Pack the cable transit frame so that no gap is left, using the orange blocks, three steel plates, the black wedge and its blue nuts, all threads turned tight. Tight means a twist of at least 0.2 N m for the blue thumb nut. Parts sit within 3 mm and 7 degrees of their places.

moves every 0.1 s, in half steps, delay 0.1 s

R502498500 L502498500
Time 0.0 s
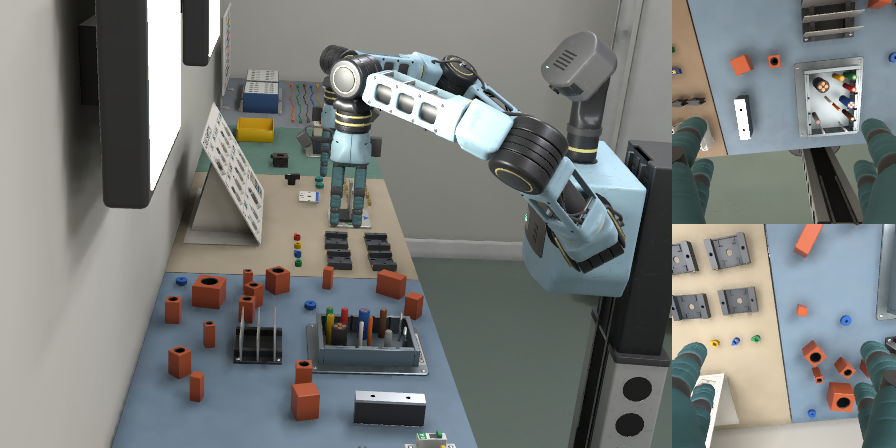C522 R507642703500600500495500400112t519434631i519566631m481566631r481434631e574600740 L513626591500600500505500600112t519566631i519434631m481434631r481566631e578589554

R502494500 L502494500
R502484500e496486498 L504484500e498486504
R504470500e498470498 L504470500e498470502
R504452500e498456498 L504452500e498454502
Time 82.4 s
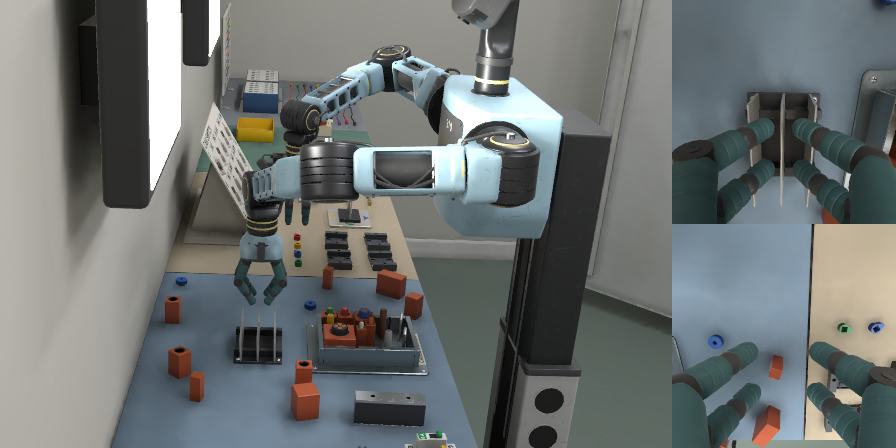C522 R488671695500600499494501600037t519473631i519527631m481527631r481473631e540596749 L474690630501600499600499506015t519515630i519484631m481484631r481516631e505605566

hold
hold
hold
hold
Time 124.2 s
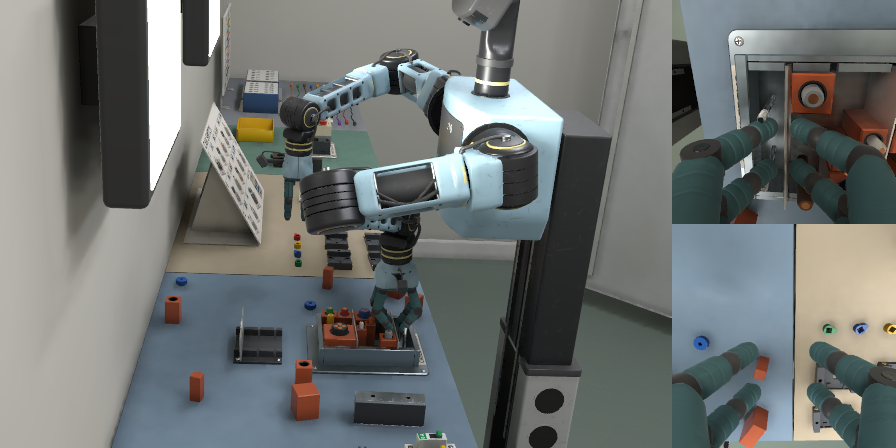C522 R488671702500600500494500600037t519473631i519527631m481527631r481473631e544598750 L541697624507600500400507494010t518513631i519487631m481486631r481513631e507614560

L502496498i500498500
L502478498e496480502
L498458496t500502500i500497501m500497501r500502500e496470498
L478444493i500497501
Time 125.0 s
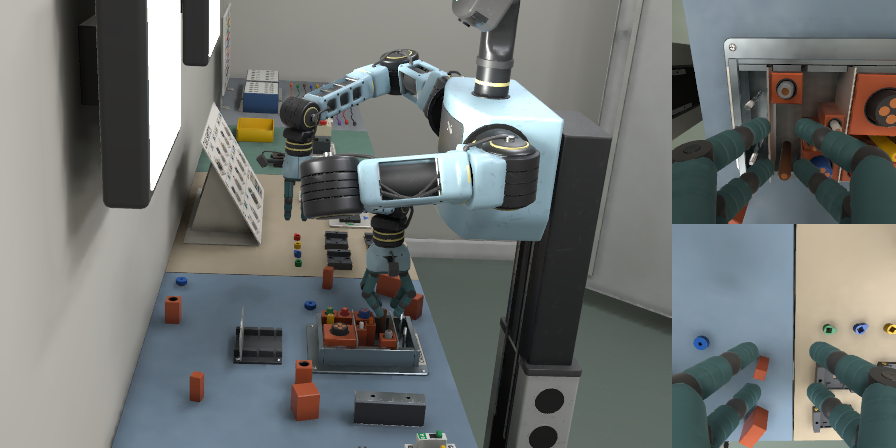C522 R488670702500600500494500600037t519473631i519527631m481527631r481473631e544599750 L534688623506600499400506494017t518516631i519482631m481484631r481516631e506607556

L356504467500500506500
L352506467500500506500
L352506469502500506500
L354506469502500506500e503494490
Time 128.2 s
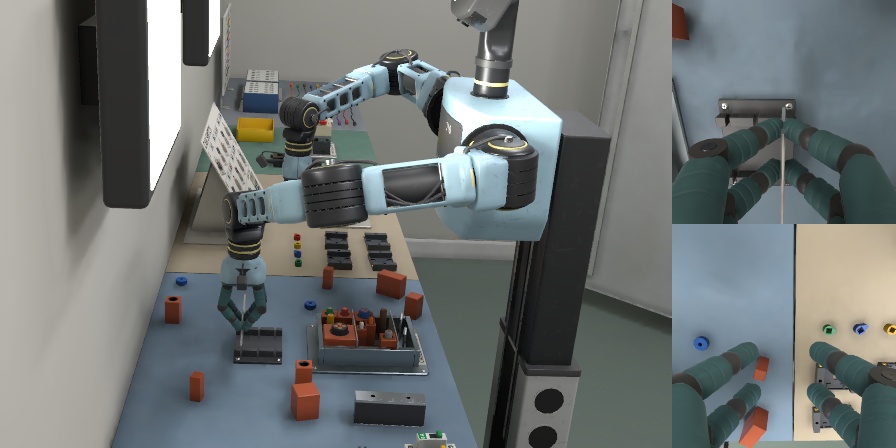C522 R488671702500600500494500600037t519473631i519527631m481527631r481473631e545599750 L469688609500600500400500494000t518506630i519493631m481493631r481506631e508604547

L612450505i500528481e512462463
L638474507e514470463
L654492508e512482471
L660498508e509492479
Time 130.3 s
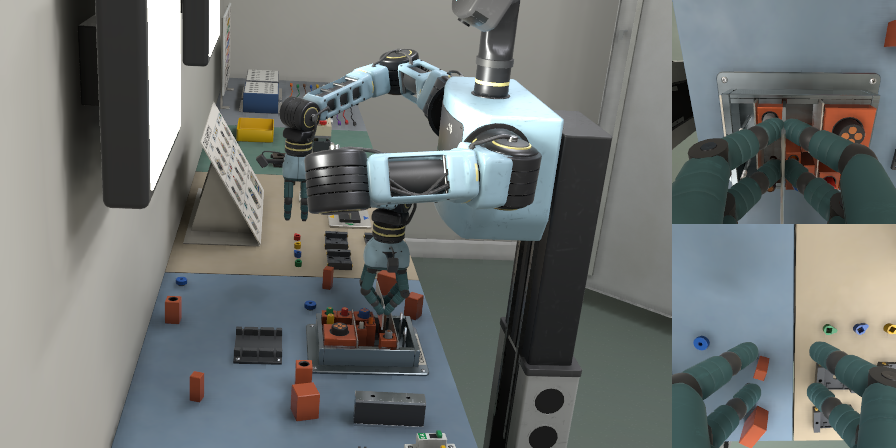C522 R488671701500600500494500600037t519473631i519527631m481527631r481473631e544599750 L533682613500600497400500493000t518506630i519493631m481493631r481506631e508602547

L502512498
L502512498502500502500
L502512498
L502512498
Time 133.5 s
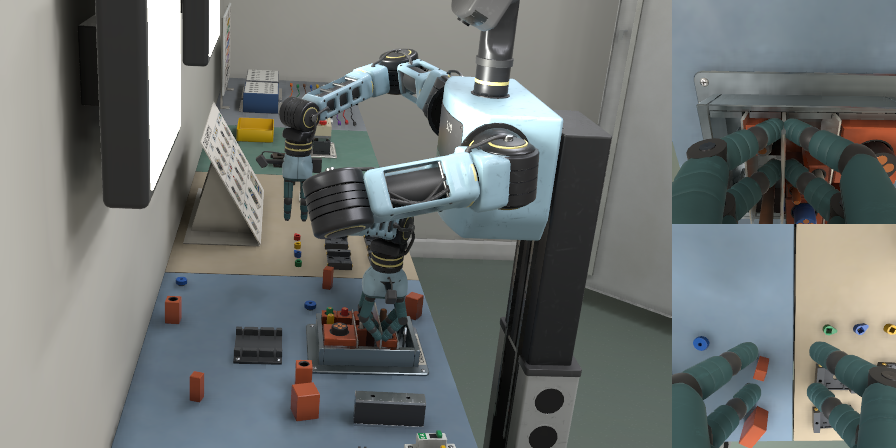C522 R487671702500600500494500600037t519473631i519527631m481527631r481473631e544598750 L533696613499600504400500493000t518506630i519493630m481493631r481506631e509609546

hold
L504500498t500490495i500516491m500518490r500482490
Lt500499499i500502499m500502499r500498499
Lt500502500i500498500m500498500r500502500
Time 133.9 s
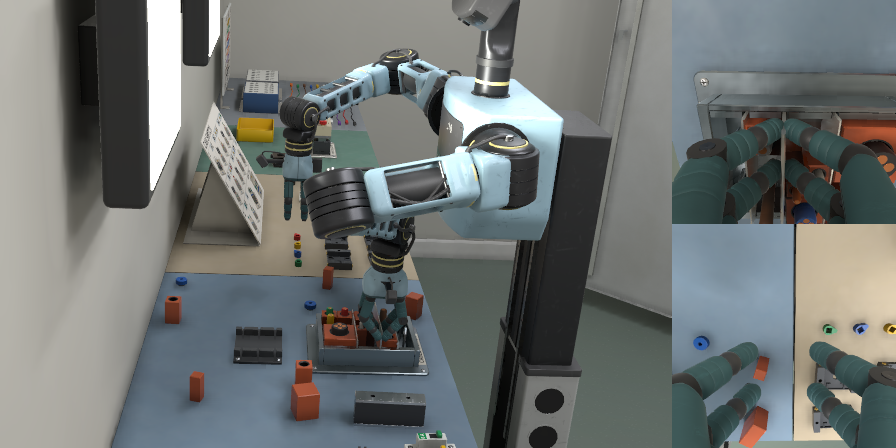C522 R488671702500600500494500600037t519473631i519527631m481527631r481473631e544598750 L533696613499600504400500493000t518506630i519493630m481493631r481506631e509609546

Lt500504500i500496500m500496500r500504500
L504500498t500504500i500496500m500496500r500504500
hold
Li500497500
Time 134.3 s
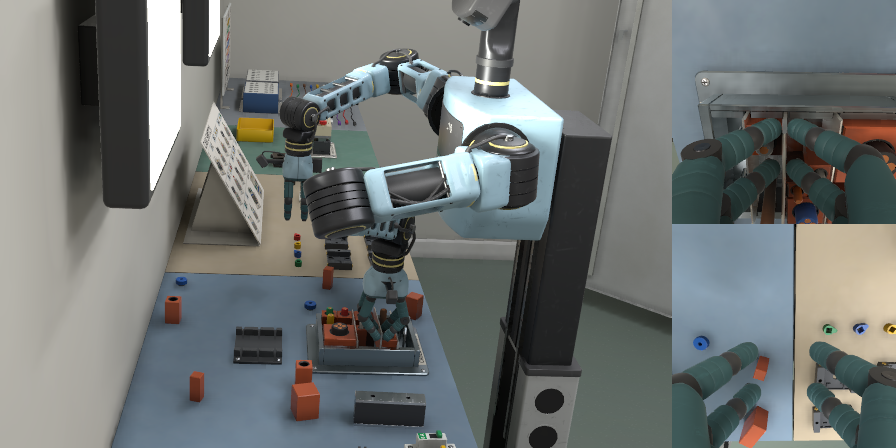C522 R488671702500600500494500600037t519473631i519527631m481527631r481473631e544598750 L534696613499600504400500493005t518511630i519490630m481489631r481510631e509610546

L502496498
L502480498i500497501
L498460494t500506501i500493501m500494500r500507500
L485448477506498500500t500518501i500481501m500482500r500519500
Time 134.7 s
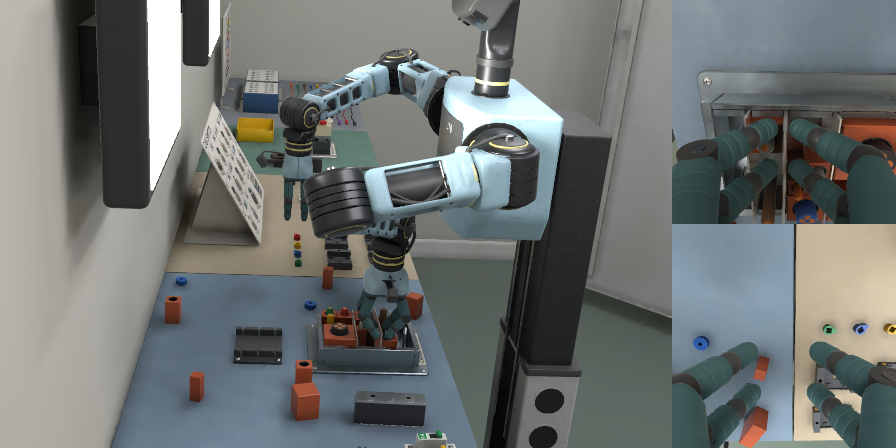C522 R488671702500600500494500600037t519473631i519527631m481527631r481473631e544598750 L534693613499600504400500493010t518513630i519486630m481487631r481512631e509608545

L467448456512494501500t500521501i500480501m500479500r500522500
L442462428520488501500i500484500
L426478405526484504500e604460346
L415490390530482504500e636482344
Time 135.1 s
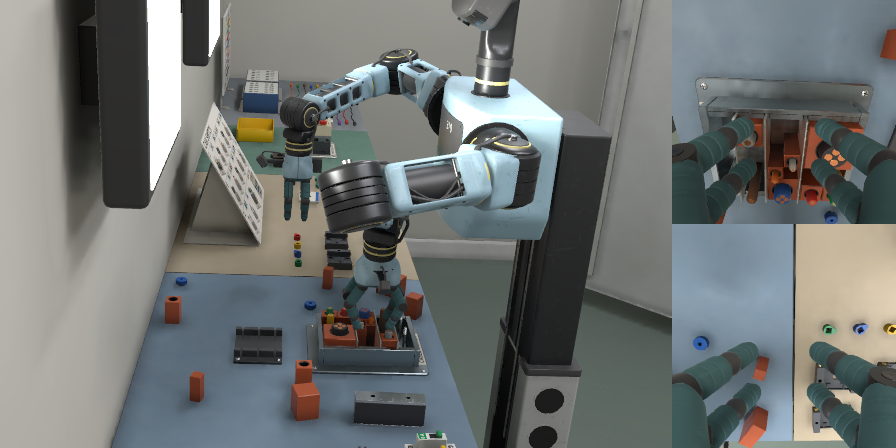C522 R488671702500600500494500600037t519473631i519527631m481527631r481473631e544598750 L527686605499599512401500489047t518532632i519468631m481468631r481532632e514602533

L411494386530482506500t500502500e655502359
L407496386530482508500e661522386
L409498384530482508500
L411502388529482510500
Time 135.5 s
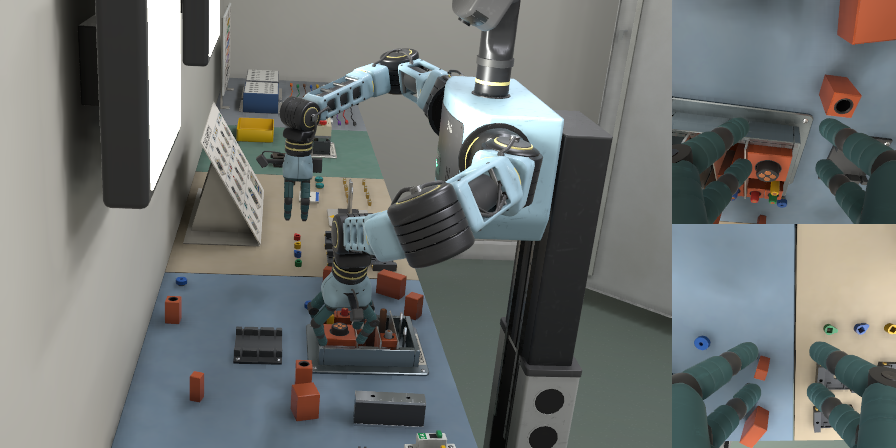C522 R488670701500600500494500600037t519473631i519527631m481527631r481473631e544598750 L512685587494595529402501479052t518534631i519466631m481466631r481534632e538601508

L418510397527482510500
L441522424
L467530454508492504500
L487526481502498502500
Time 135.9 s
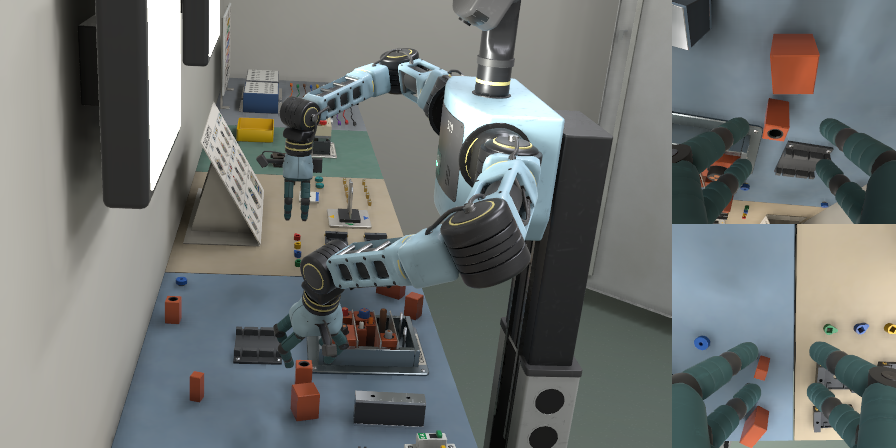C522 R488670701500600500494500600037t519473631i519527631m481527631r481473631e544598750 L499687572488590542405501470052t518534631i519466631m481466631r481534632e555604501

hold
hold
hold
hold
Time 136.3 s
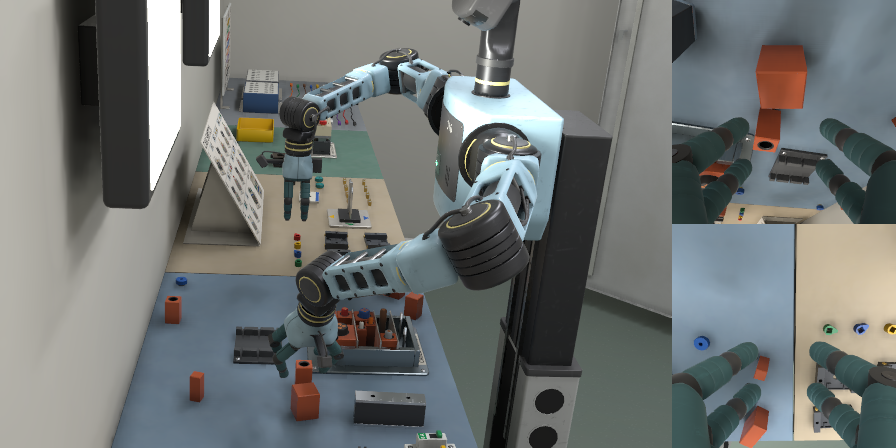C522 R488670701500600500494500600037t519473631i519527631m481527631r481473631e544598750 L498690570487590542405500470052t518534631i519466631m481466631r481534632e555604501

hold
hold
L500498502
hold
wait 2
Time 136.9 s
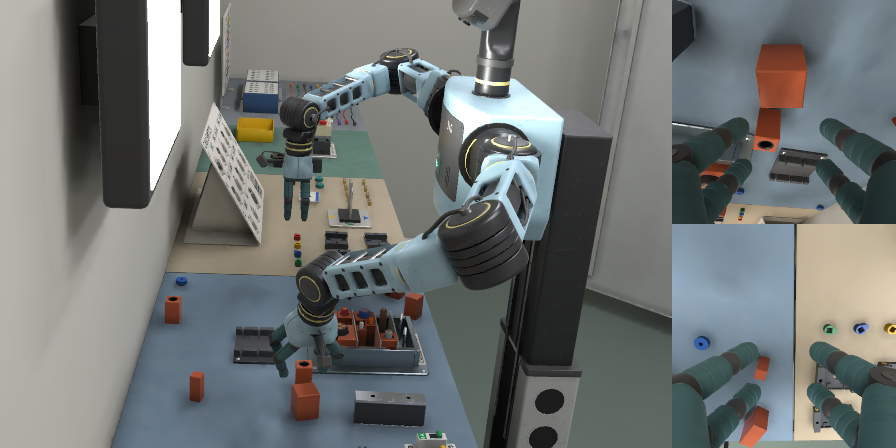C522 R488670701500600500494500600037t519473631i519527631m481527631r481473631e544598750 L497690571487590542405500470052t518534631i519466631m481466631r481534632e554604501

L504514500
L506530498
L506542498500498500500
L504544498
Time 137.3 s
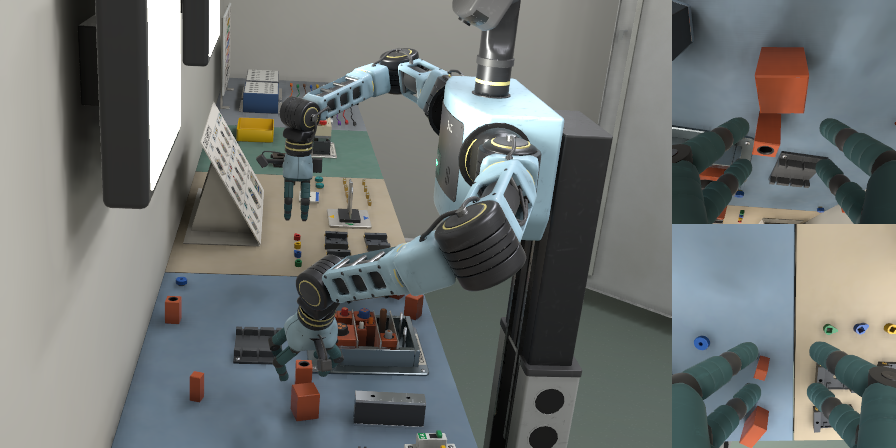C522 R488670701500600500494500600037t519473631i519527631m481527631r481473631e544598750 L498694570487590542405500469052t518534631i519466631m481466631r481534632e553605502

L504542500
L504536500t500494500i500506500m500506500r500494500
L502524500t500488500i500512500m500512500r500488500
Lt500488500i500512500m500512500r500488500
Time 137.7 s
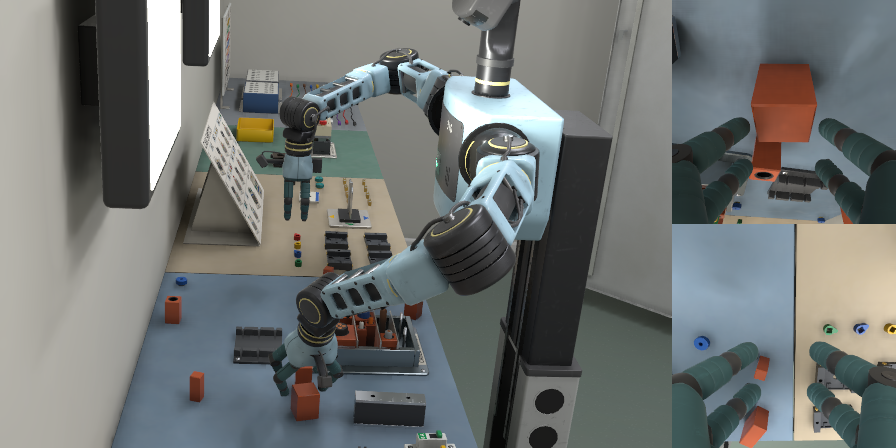C522 R488670701500600500494500600037t519473631i519527631m481527631r481473631e544598750 L498700571487590542405500469048t518532632i519468631m481468631r481532632e551607503

Lt500487500i500512500m500512500r500487500
Lt500497499i500504499m500504499r500496499
Lt500491497i500514496m500510496r500489496
Lt500486494i500524491m500517492r500483492
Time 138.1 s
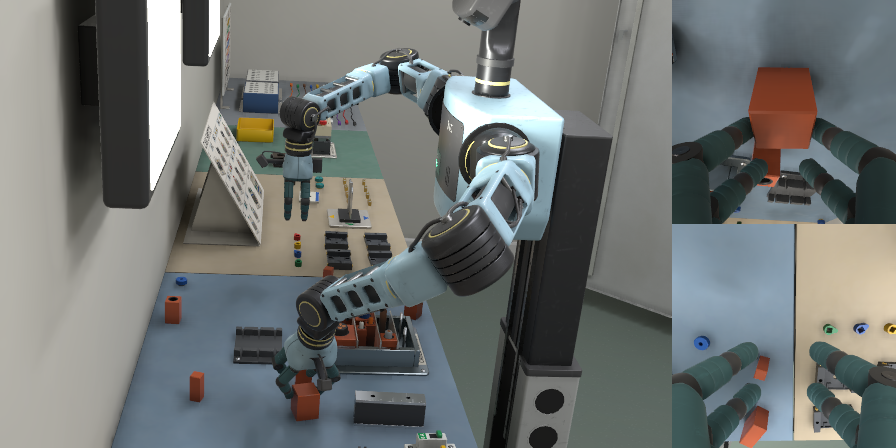C522 R488670701500600500494500600037t519473631i519527631m481527631r481473631e544598750 L498701570486590542405500469035t518525632i519473632m481480631r481520631e550607503

Lt500484494i500526490m500518492r500481491
L502494500t500481494i500528490m500516494r500484493
L502474500m500509497r500492497
L504446500m500506498
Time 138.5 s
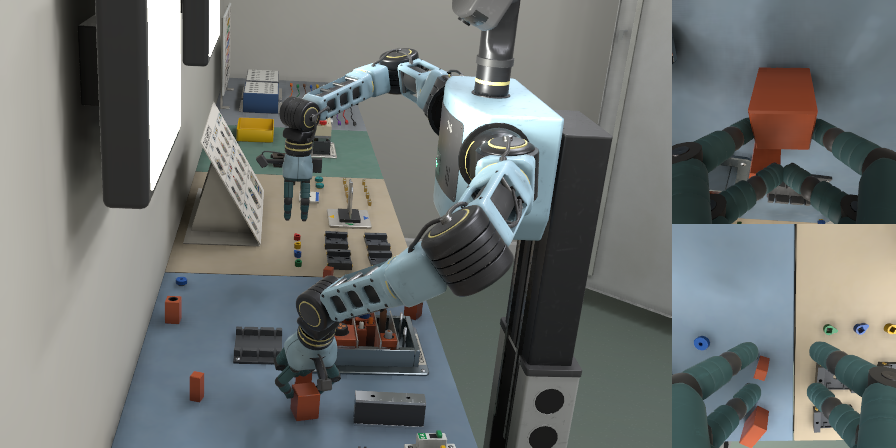C522 R488670701500600500494500600037t519473631i519527631m481527631r481473631e544598750 L498700570487590542405500469033t518524631i519475631m481494625r481506625e550607503

L508418504
L513404513500504500500
L521410523500518500500
L528428534500536500500
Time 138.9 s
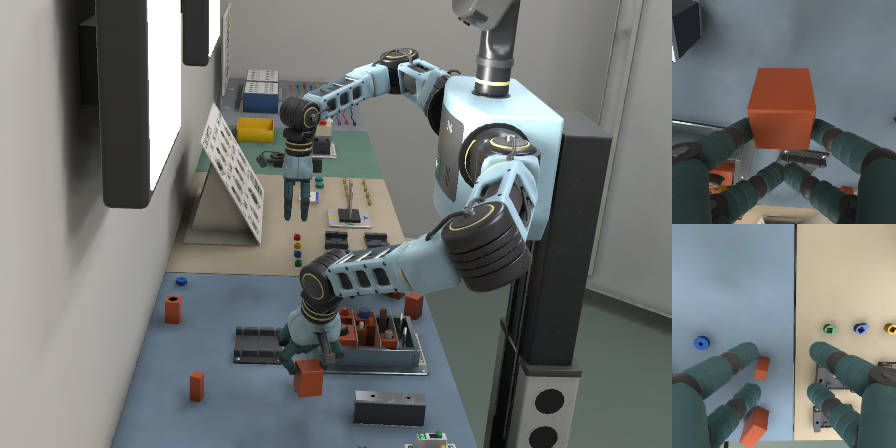C522 R488670701500600500494500600037t519473631i519527631m481527631r481473631e544598750 L499687571487590542405500470033t518523631i519474631m481494626r481506626e556605501

L535452544500558500500
L543468553500574500500
L548482561500584500500e435488520
L554490567500588500500
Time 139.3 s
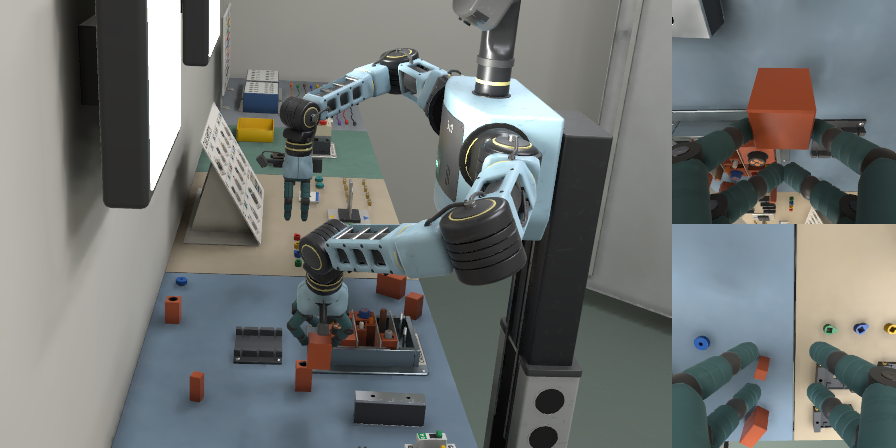C522 R488670701500600500494500600037t519473631i519527631m481527631r481473631e544598750 L505679579501590544400500503033t518523631i519474631m481494626r481506626e554603501

L558496572500588500500
L562498574500588498500
L562498574502588498500
L562498574502588498500
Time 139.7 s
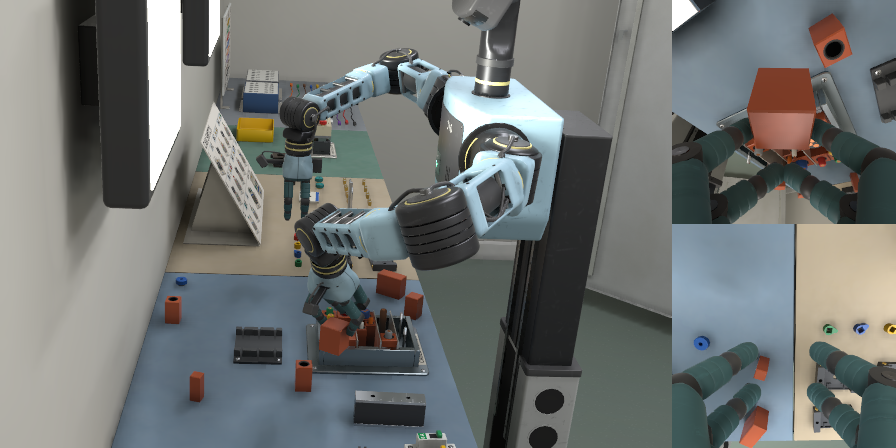C522 R488670701500600500494500600037t519473631i519527631m481527631r481473631e544598750 L515679591522590537414500552033t518523631i519474631m481494626r481506626e540602507

L562498574502586500500
L562500574500586500500e404500590
L561498576500586500500
L562500574500586500500
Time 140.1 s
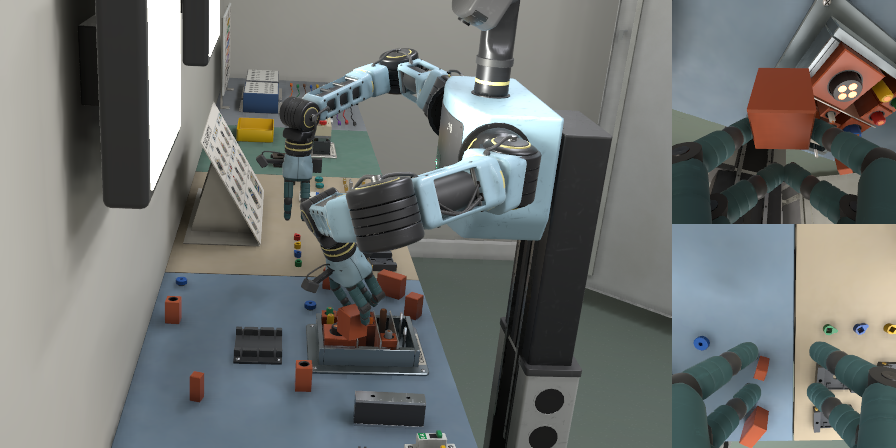C522 R488670701500600500494500600037t519473631i519527631m481527631r481473631e544598750 L527679605540590519456500590033t518523631i519474631m481494626r481506626e520603524

L552506563502574500500
L543510547502556500500
L526510528502532500500
hold
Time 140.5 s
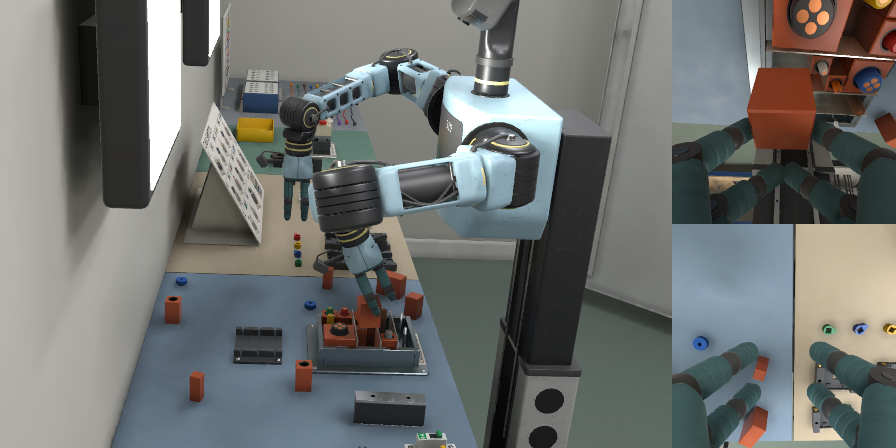C522 R488671702500600500494500600037t519473631i519527631m481527631r481473631e544598750 L534680613544590504490500599033t518523631i519474631m481494626r481506626e512604537

hold
hold
hold
hold
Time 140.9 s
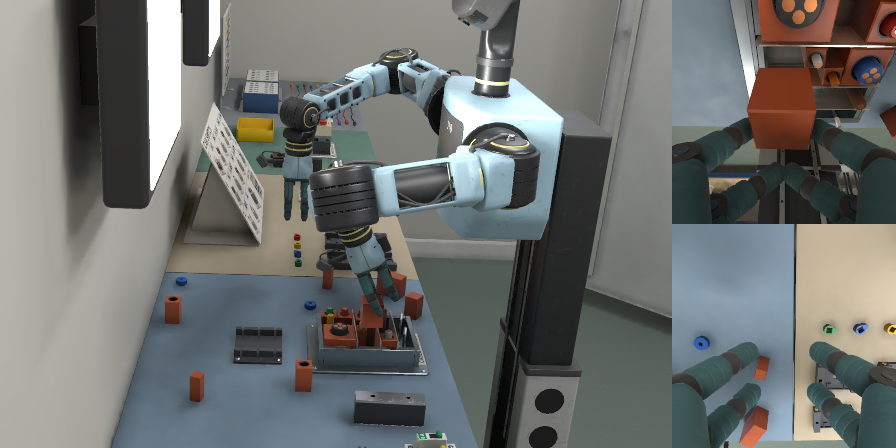C522 R488670701500600500494500600037t519473631i519527631m481527631r481473631e544598750 L534680614544590503493500600033t518523631i519474631m481494626r481506626e511605540

hold
hold
L502500496
hold
hold
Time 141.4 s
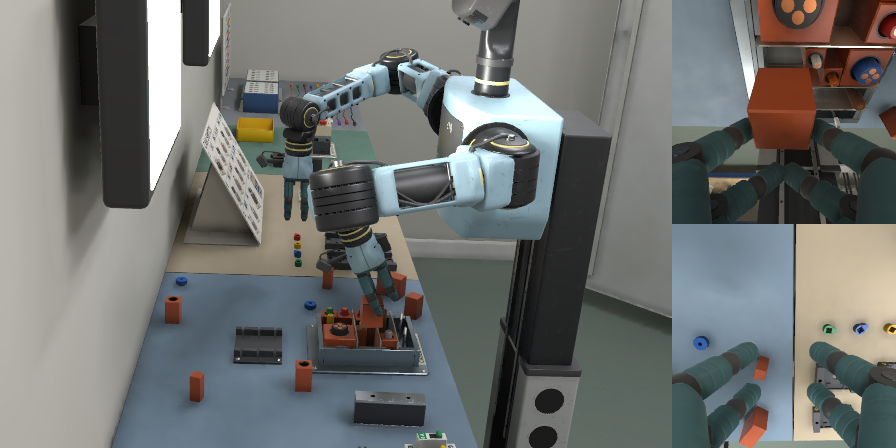C522 R488671702500600500494500600037t519473631i519527631m481527631r481473631e544598750 L534680614544590503493500600033t518523631i519474631m481494626r481506626e511605540

L502498496
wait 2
Lt500483495i500529489m500506497
L502502498500502502500
L500504500498502502500
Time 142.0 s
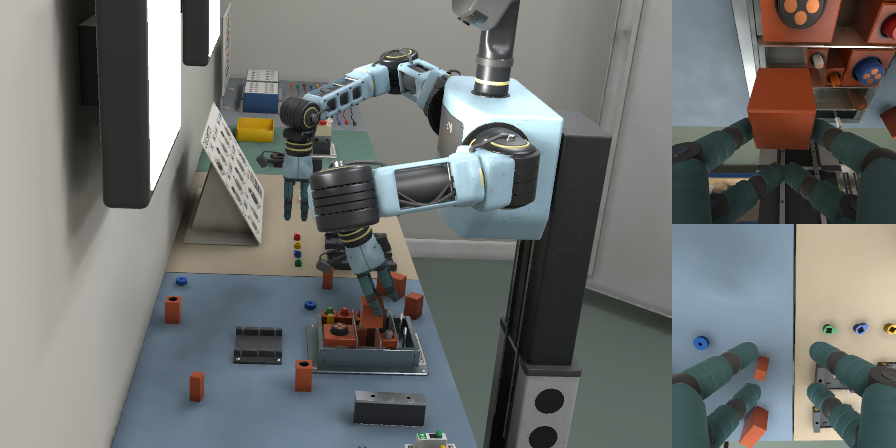C522 R488671702500600500494500600037t519473631i519527631m481527631r481473631e544598750 L534680614544590503493500600033t518523631i519474631m481494626r481506626e511605540

L498508500496502504500
L498510502496502504500
L498510500
L500512500
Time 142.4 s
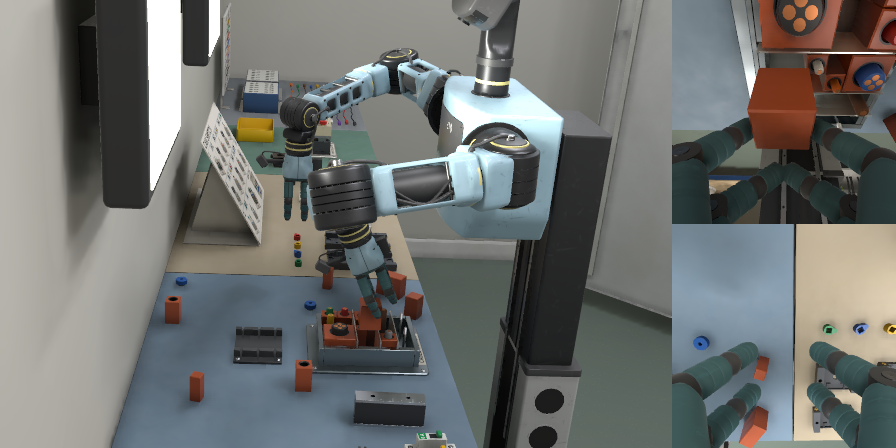C522 R488671702500600500494500600037t519473631i519527631m481527631r481473631e544598750 L534682614543590501494502600033t518523631i519474631m481494626r481506626e510605542

L502512498
L502514498
L502514498
L502514498
